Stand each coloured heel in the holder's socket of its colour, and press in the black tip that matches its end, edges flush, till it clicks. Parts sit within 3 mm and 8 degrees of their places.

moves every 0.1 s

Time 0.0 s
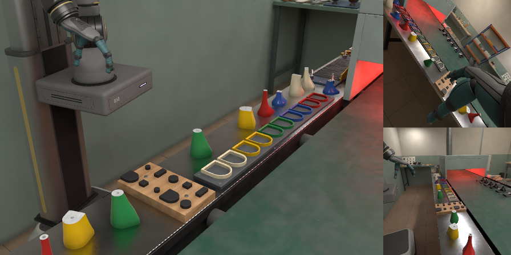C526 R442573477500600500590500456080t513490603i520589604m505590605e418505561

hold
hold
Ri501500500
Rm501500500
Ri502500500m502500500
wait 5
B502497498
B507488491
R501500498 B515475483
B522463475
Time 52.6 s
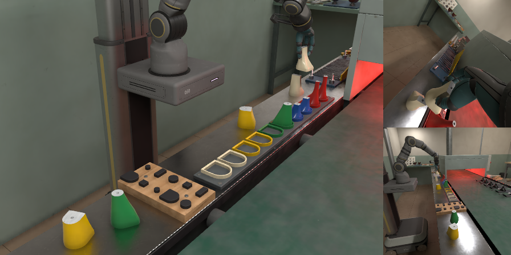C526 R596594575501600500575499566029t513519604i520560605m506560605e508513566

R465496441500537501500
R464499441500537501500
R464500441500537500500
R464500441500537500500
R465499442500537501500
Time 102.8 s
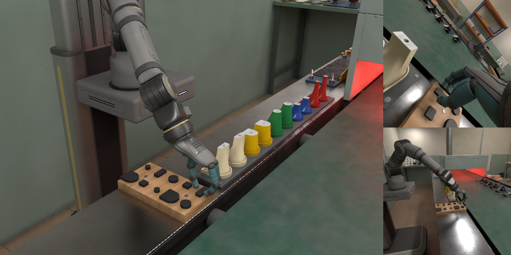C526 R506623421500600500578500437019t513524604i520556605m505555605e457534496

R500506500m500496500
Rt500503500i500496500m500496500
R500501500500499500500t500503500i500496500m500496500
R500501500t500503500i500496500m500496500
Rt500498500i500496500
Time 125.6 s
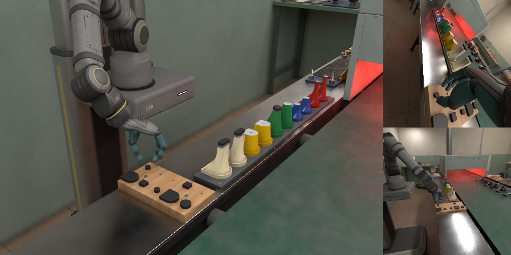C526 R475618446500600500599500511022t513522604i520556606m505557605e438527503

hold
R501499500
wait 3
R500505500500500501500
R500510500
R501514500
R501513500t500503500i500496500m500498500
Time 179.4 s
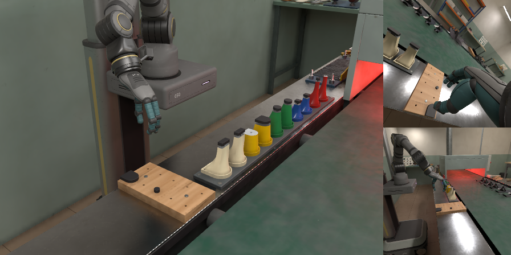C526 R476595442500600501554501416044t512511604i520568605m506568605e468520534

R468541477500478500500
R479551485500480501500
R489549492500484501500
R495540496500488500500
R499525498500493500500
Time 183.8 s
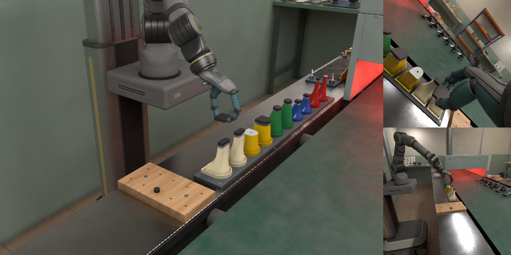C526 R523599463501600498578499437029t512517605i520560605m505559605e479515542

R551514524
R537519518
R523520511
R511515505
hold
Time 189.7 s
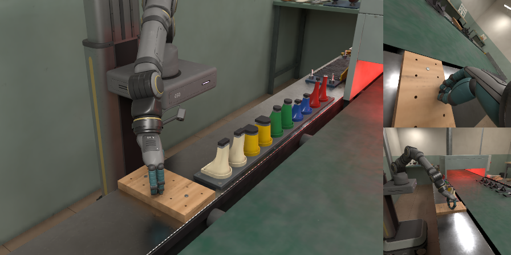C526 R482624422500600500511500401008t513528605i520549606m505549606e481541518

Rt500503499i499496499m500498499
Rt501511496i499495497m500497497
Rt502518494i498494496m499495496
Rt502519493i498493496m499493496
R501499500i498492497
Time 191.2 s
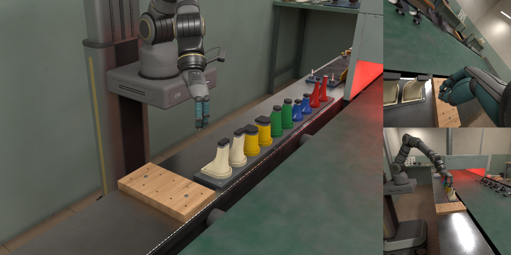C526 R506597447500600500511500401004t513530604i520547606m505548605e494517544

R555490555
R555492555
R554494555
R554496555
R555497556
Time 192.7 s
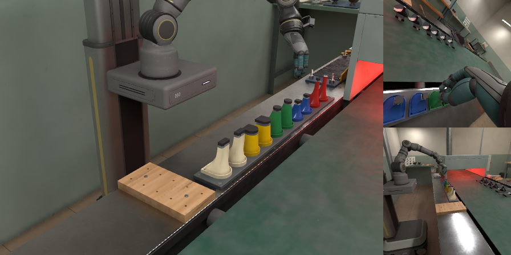C526 R581593526500600500511500401004t513530604i521546606m505548605e513521594

R553503555
R553504554
R553506553
R550508550
R544509545
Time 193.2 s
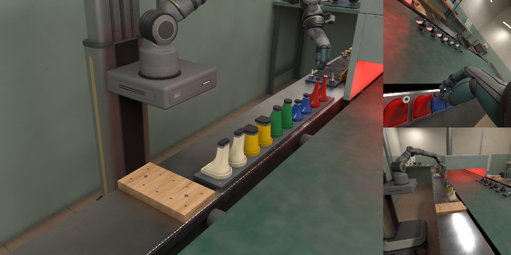C526 R605596551500600500511500401004t513530604i521546606m505548605e524535599

R534511535
R524512524
R513509513
hold
hold
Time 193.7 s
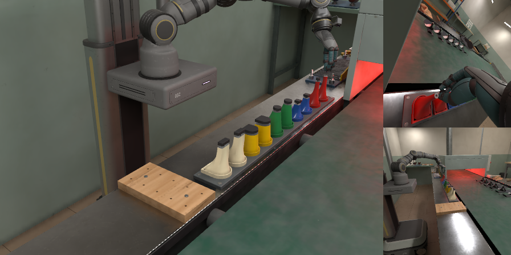C526 R613600560500600500511500401004t513530604i521546606m505548605e530545598

hold
hold
hold
R499499498
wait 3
R500503499501500501500
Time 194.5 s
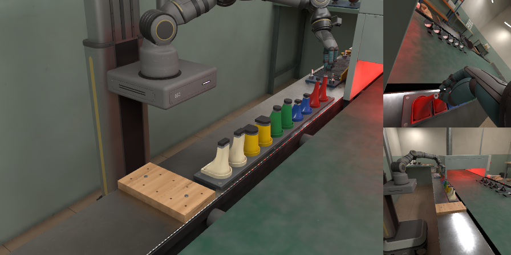C526 R613600559500600500511500401004t513530604i521546606m505548605e530544598

R500506500501501502500
R500508500
R500508500
R500508500
R500508499
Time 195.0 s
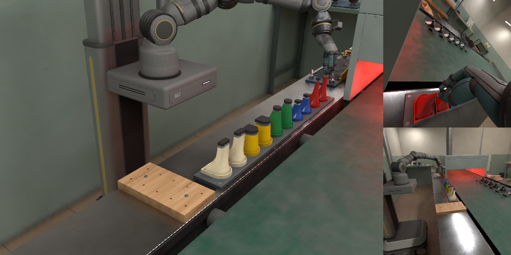C526 R613603559499600501510501401004t513530604i521545605m505548605e531546597

R500508499t503515495i497491496m500492497
R500508499
R499507500
hold
hold
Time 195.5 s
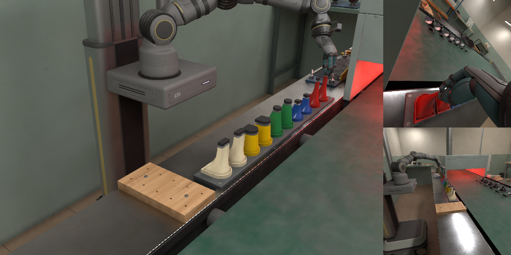C526 R613604559499600501510501401004t513530604i520545605m505547605e531547597

R500505499
hold
Rt502512496i498494498m500495498
R500502499t500504499i499498499m500498499
R500500499t500499500i500501500m500501500
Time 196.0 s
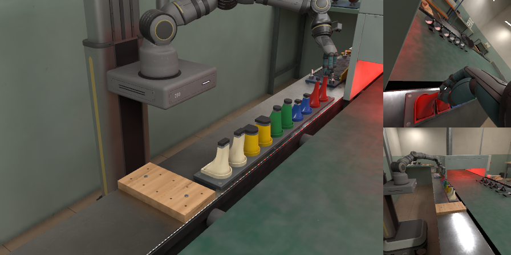C526 R613604559499600501510501401005t513529605i520546605m505548605e531547597

R500499499t500499500m500501500
Rt500499500i500501500m500502500
Rt500498500i500502500m500503500
R499498499500499501500t500495500i500508500m500506500
R499491499t500494500i500509500m500507500
R499483500500497502500t500497500i500506500m500504500
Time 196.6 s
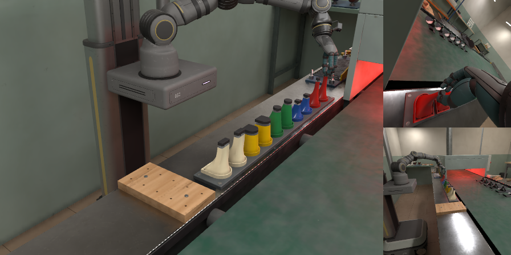C526 R613603559498600501511501401018t513523605i520553605m505554605e531546597

R499477500499492503500
R499476502498487506500
R497480505497484508500
R495486507497482509500
R493496508497483508500
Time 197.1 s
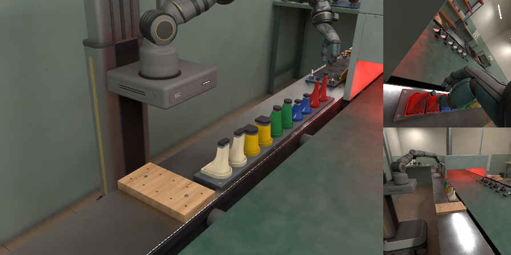C526 R612594561489599496529500404020t513522605i520555605m505556605e529542597

R493503508498484508500
R495509505499488506500
R498509502500491505500
R499507500500495503500
hold
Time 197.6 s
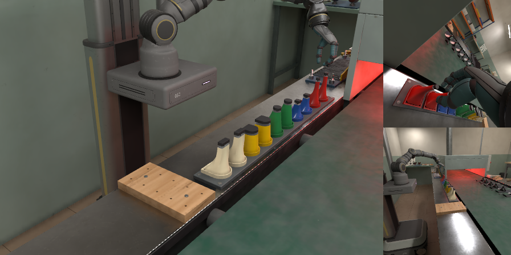C526 R610597563481598492546501411020t513522605i520555605m505556605e527540599

R500501499500499500500
R500500499
hold
Rt500501500i500501500
Rt512505500i501511501m500504502
Rt532520493i502533498m500518504
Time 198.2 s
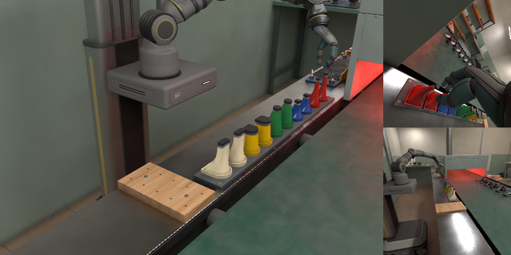C526 R610597563481598491547501412021t516524605i521558606m505557606e527540599

Rt541535481i502552485m500545499
Rt530546468i501549478m498563482
Rt503548463i500529482m498551478
hold
Rt492514489i500504495m499505495
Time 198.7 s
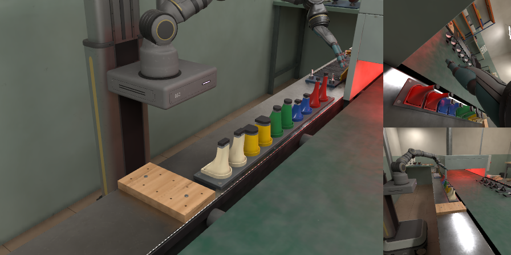C526 R610597563481598491547501412025t552584564i522617586m504627589e527540599

Rt495504498i499496502m500496503
Rt500499501i498477510m500481511
Rt501498502i497460507m500463510
Rt503496503i498461500m500455501
Rt504496502i499474493m500466494
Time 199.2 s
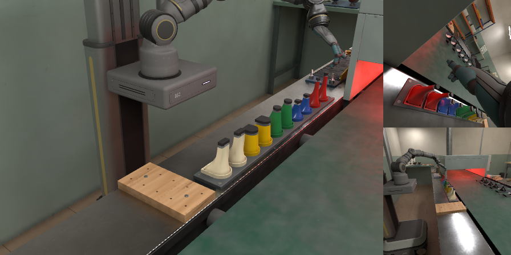C526 R610597563481598491547501412000t552583566i519574592m504581599e527540599

hold
Rm500494497
hold
Ri500494497m500492496
R499501499i499484489m500482487
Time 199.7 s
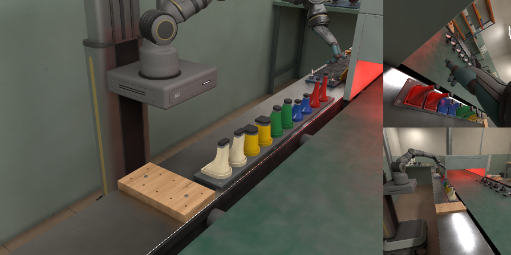C526 R610597563481598491547501412000t554580567i519566587m504569593e527540599

R499503499i499481482m500479480
R500505499i500484481m501482478
R500506499i501495495m501495494
R500506499t499500500i500499498m500499498
R499505499t498501500i500498496m500498496
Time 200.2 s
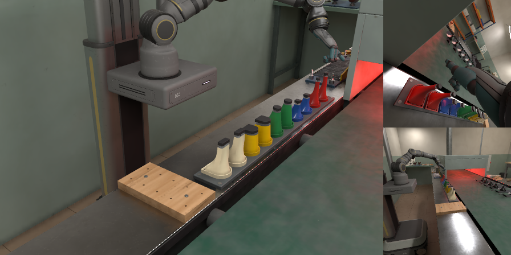C526 R610600563481598491547501412000t553581567i519546569m504547572e527540599

R499505500t497502500m500497494
R499505500t496502499i500497493m500497492
R500506500i500498493m500498492
R500506499t497501500i500499494m500499493e501505503
R500506499t504498501i500499500m500498500
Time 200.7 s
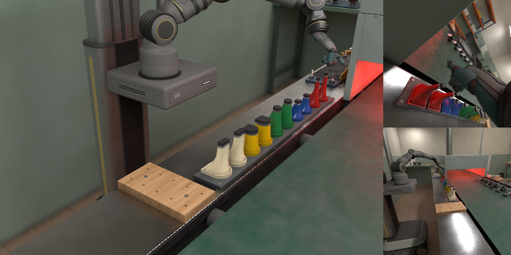C526 R610603563481598491547501412000t549583566i519543559m504543560e527541600

R499505499
Rm500499503
hold
hold
R500503499
R500506499
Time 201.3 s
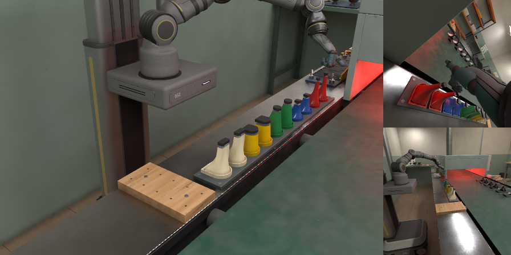C526 R610604563481598491547501412000t553581567i519542561m504542564e527542601

R500509499
R500510499
R500510499
R499509499
R499508499
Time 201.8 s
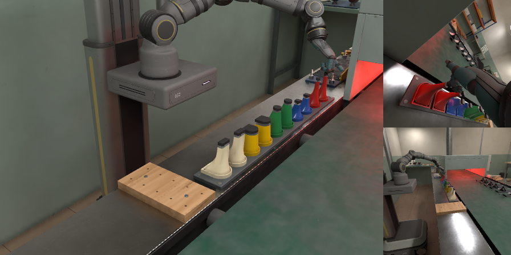C526 R610609563481598491547501412000t553581567i519542561m504542564e528544601

R499508500
R500508500
R500511501
R499514501i500500501
R499515501
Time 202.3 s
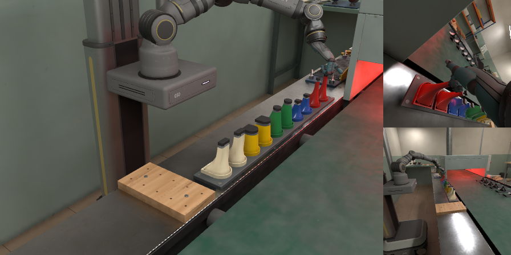C526 R610610563482598491547500412000t553581567i519542561m504542563e528545601

Rm500500502
hold
hold
R499501500i499500502
R498489500m499500503
R496472496
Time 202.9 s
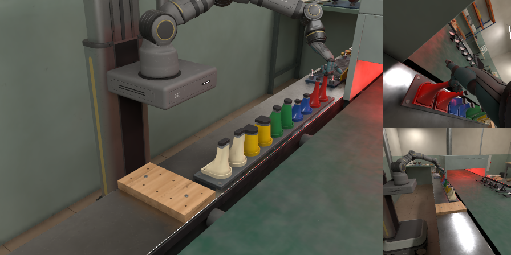C526 R610611563482598490547500412000t553581567i519542561m504542564e528545602

R492459490
R483464478i501500499m500500499
R476480469
R475502469
R480518475
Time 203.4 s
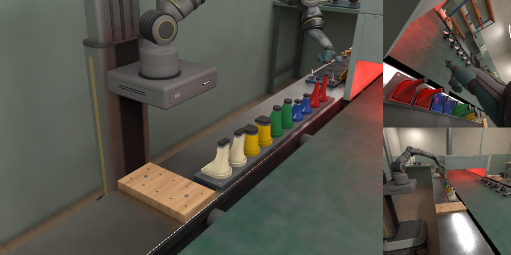C526 R602599554481598491547501412000t553581567i519542561m504542564e522534600

R488525484
R494523492
R498518497
R499513499
R499510499
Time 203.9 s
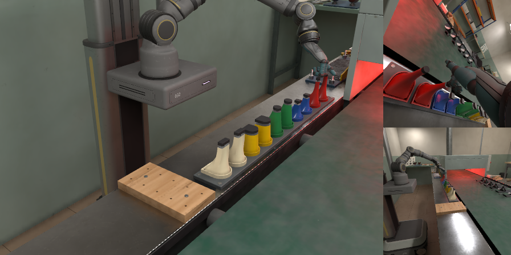C526 R599608550481598491547501412000t553581567i519542561m504542564e523535600

R499509499
R500509500
R500512501
R500514501
R499515501
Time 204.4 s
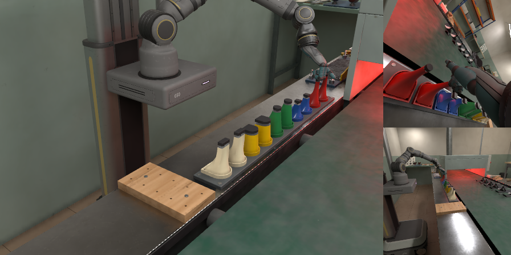C526 R599611550482598490547500412000t553581567i519542561m504542562e524537601

Rm501500502
R499512501
Ri499500501
Ri499500502
Rm500499503
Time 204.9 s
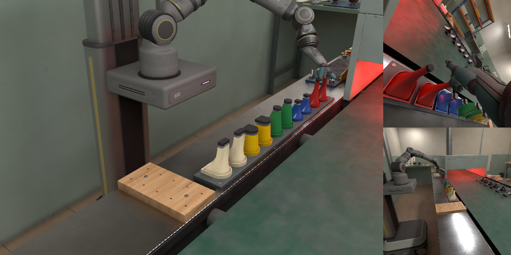C526 R600611550482598490547499412000t553581567i519542561m505543562e524537601

Ri500500501m499499504
hold
R498506500
R499494500m500499504
R496478497e493489498
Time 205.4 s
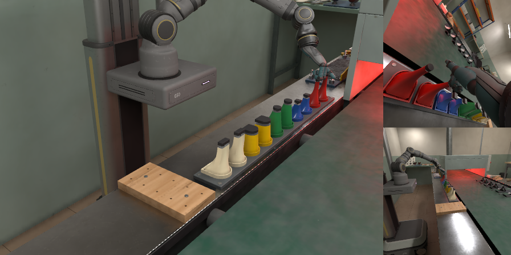C526 R599611551482598490547500412000t553581567i518542562m504542564e524536601

R490461490m500500503
R482460481i500500499m500501499
R474483471m500501498
R472512469
R478535476m500500499
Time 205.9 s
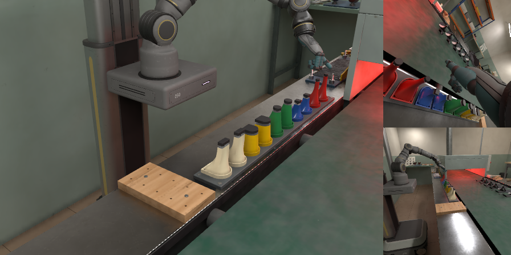C526 R591601542481598491547501412000t553581567i519542561m504542564e518528598

R487543486
R495539494
R498530497
R499520499
R499513499
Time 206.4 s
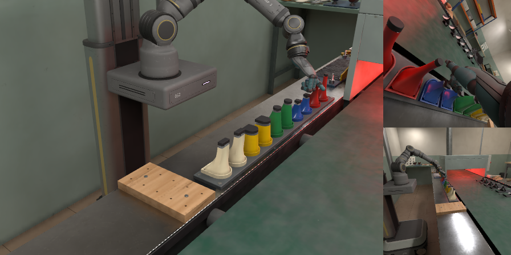C526 R588617538481598491547501412000t553581567i519542561m504542564e522533599

R499510500
R499509500
R500509500
R499512500
R499514500
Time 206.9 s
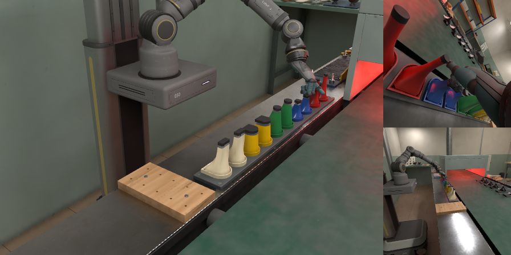C526 R588620538482598491547500412000t553581567i519542561m504542563e523535599

R499513501
Ri500500501
hold
hold
R499501501i501500502m499500502
R498489500
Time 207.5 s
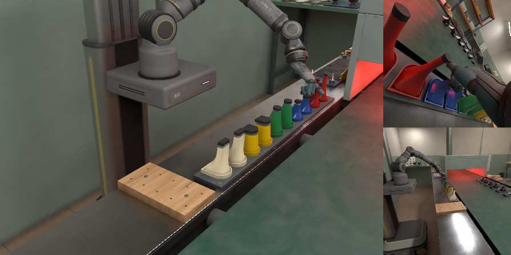C526 R588620538483598490547499412000t553581567i519542561m504542563e523535600

R496473496
R492460490
R484465479i500500499
R477480470m500500499
R476501469
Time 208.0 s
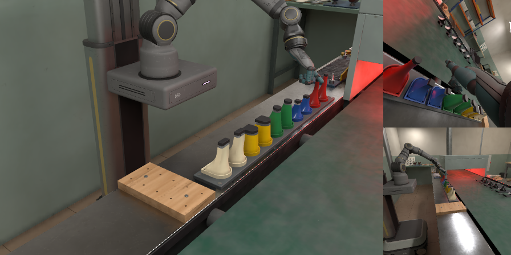C526 R583608532481598491547501412000t553581567i520542561m504542564e518526596

R481518475
R488525485
R494524492
R497517497
R499513499
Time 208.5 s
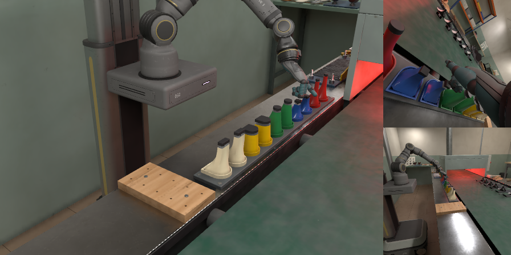C526 R578616526481598491547501412000t553581567i520542561m504542563e520528593

R500510500
R500509500
R500509500
R499512500
R499514501i499500501m500500502
